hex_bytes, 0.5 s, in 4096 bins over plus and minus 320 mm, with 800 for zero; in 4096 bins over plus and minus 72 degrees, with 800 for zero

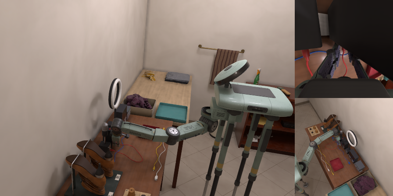R -137 1066 1510, -3 88 46, 15 -46 88, 22. Base. Camera 1921, 3 42 91, 100 -8 0

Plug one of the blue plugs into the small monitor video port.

73485774B8097ED8457E8800800800
